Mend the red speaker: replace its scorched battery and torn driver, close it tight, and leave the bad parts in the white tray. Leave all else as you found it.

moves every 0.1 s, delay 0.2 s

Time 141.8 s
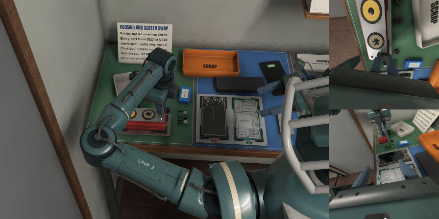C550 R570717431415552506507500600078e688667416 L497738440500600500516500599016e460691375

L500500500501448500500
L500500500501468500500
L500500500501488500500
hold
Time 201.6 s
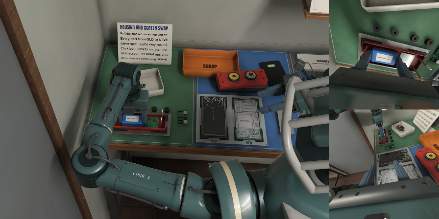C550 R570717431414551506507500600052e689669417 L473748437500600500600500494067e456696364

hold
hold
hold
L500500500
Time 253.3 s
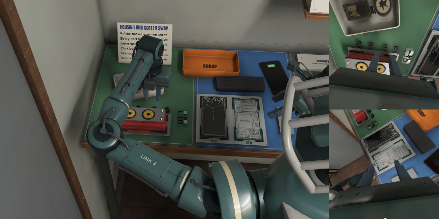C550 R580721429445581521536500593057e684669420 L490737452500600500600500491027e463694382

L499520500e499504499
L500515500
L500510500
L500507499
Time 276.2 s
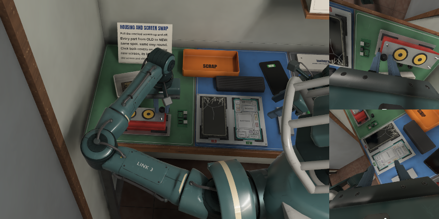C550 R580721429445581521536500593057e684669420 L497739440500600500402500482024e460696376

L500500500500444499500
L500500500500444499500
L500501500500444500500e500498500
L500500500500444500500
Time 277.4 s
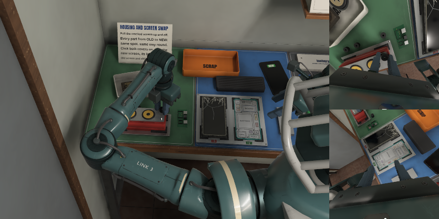C550 R580721429445581521536500593057e684669420 L497739440500600500590500457021e460695375

L500500500500444500500
L500500500500444500500
L500500500500444500500
L500500500501444500500e500497499
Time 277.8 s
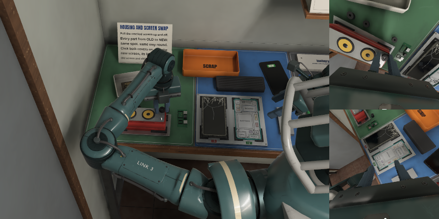C550 R580721429445581521536500593057e684669420 L497739440500600500593500538021e460694376

L500500500501444500500
L500499500500444499500
L500500500500445499500
L500500500500444499500
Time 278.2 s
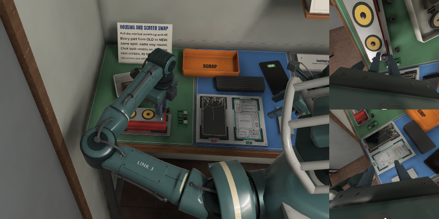C550 R580721429445581521536500593057e684669420 L497739440500600500534500594021e460694375

L500500500500444500500e500498500
L500500500500448500500
L500500500501468500500
L500501500500492500490
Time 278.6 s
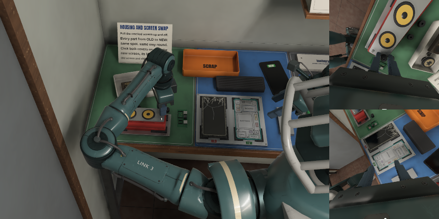C550 R580721429445581521536500593057e684669420 L497738440500600499455500589021e460693376

L500500500500521500500
L500500500500544500500e500497499
L500500500500554500500
L500500500500556501500
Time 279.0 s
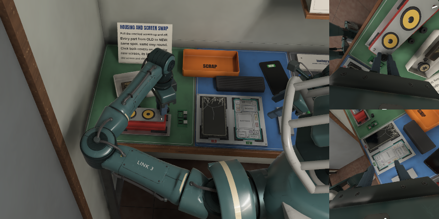C550 R580721429446581521536500593057e684669420 L497739440500600500477500597017e460693375

L500500500500556501500
L500500500500556501490
L500500500500555500500e500500500
L500500500499556501500
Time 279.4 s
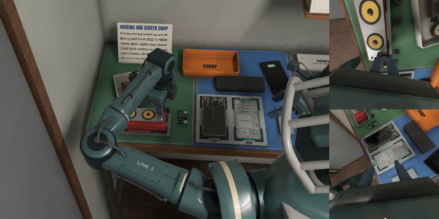C550 R580721429445581521536500593057e684669420 L497739440500600500556500583017e460694375

L499500500500556501500
L499500500500556501500
L499500500500556501500e500499500
L499500500500555501500
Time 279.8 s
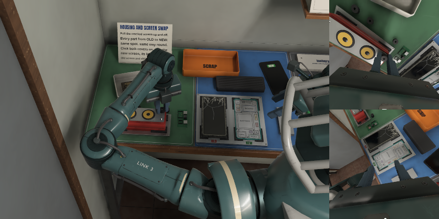C550 R580721429445581521536500593057e684669420 L497739440500600500599499513016e460695375

L498500499500555501500
L498500499500556502500
L498500500500556502500e500500500
L498500500500555502500
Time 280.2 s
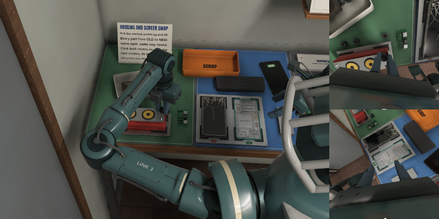C550 R580721429445581521536500593057e684669420 L497739440501600500576499435016e460695375

L497500500500556501500
L497500500500556501500e499499498
L497500500501555501500
L497500501501555501500
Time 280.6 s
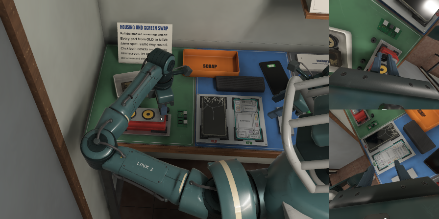C550 R580721429445581521536500593057e684668420 L497739440501600500502499400016e460695376

L497501501501555501500
L497501501501555501500
L497501501501556501500e500498499
L497500501501556501500
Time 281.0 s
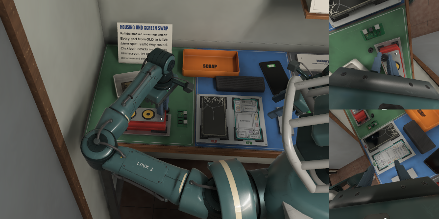C550 R580721429445581521536500593057e684668420 L497739439501600499428500431016e460696376

L498500501501555501500
L498500501501552500500
L498500502501532500500
L499500502501511500500
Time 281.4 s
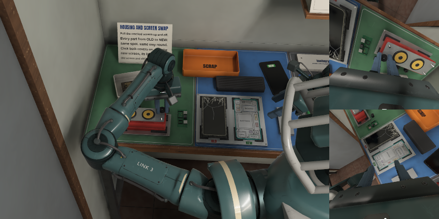C550 R580721429445581521536500593057e684669420 L497739439500600499400500505016e460696376

hold
L499500501
L500500500500500500500
hold
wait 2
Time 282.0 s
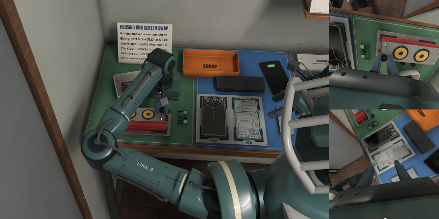C550 R580721429445581521536500593057e684669420 L497739439500600499401500516016e460697376

L499500501501476500510
L499500501501453500505
L499500501501445500500
L500500501500444500500e500498500
L500500500500444499500
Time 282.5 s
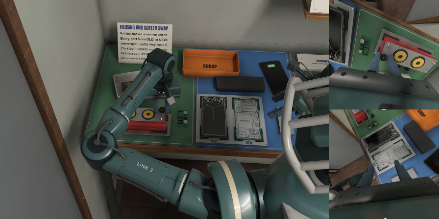C550 R580721429445581521536500593057e684669420 L497739440500600500404500472021e460697376

L500500500500444499500
L500500500500445500500e500497499
L500500500500444500500
L500500500500444500500
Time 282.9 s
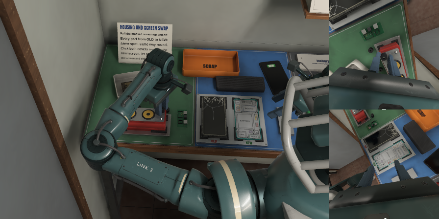C550 R580721429446581521536500593057e684669420 L497739440501600500457500410021e460696376

L500500500500444500500
L500500500500444500500
L500500500500444500500e499497498
L500500500501445499500
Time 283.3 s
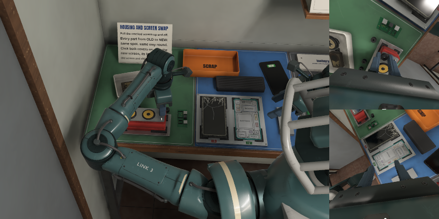C550 R580721429445581521536500593057e684669420 L497739440500600500538500408021e460696376

L500500500501445499500
L500501500500444500500
L500500500500444500500e501496501
L500500500500444499500
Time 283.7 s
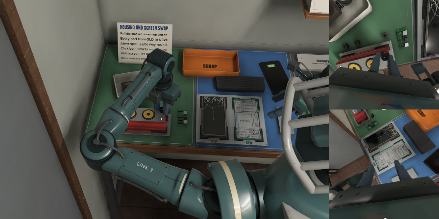C550 R580721429445581521536500593057e684669420 L497739440500600501594500466021e460696375

L500500500500444499500
L500500500500444499500
L500500500500444500500
L500500500500444500500e500497500
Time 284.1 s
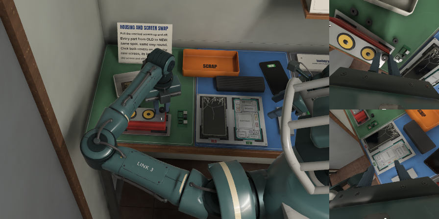C550 R580721429445581521536500593057e684669420 L497739440500600500588500547021e460695375

L500500500500445500500
L500500500501445499500
L500500500501448499500
L500500500500467500500
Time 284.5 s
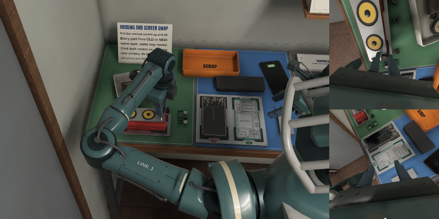C550 R580721429445581521536500593057e684669420 L497739440500600500524501597021e460695375

hold
L500500500500498500500
hold
hold
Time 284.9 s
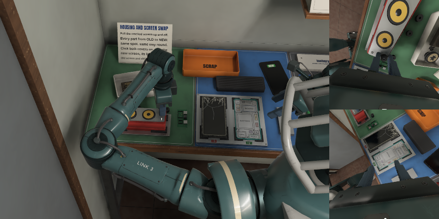C550 R580721429445581521536500593057e684669420 L497739440500600500485500599021e460695376

L500500500500524500478e500497499
L500500500500547500500
L500500500500555501500
L500500500500556501500
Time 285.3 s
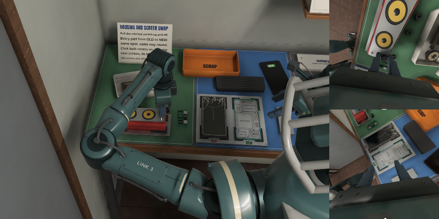C550 R580721429445581521536500593057e684669420 L497739440500600500508500600017e460694375

L500500500500556501500
L500500500500554501500e500499500
L499500500500541501500
L499500500500526501500
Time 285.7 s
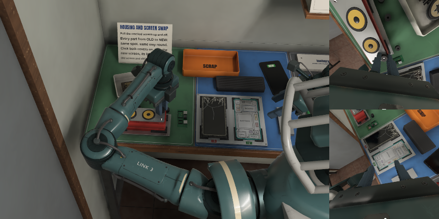C550 R580721429445581521536500593057e684669420 L497739440500600500579500561017e460695375

L499500500500519501500
L499500500500519501500
L499500500500519501500
L499500500500521501500
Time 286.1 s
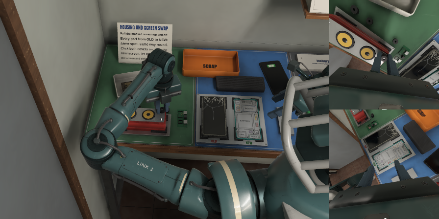C550 R580721429445581521536500593057e684669420 L497739440500600500597500525017e460695375

L499500500500533501500
L499500500500547501500e500497499
L498500500500555501500
L500500500500482500500
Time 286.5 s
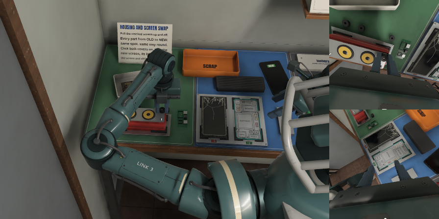C550 R580721429445581521536500593057e684669420 L497739440500600500598500482017e460695376

hold
hold
hold
hold
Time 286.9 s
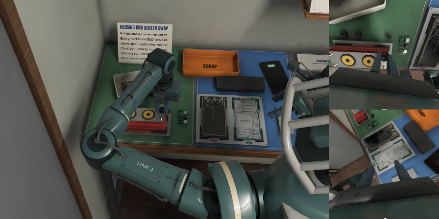C550 R580721429445581521536500593057e684669420 L497739440500600500599500487017e460695376

L500500500500508500500
L500500500500516501500
L499500500500520501500
L499500500500519501500
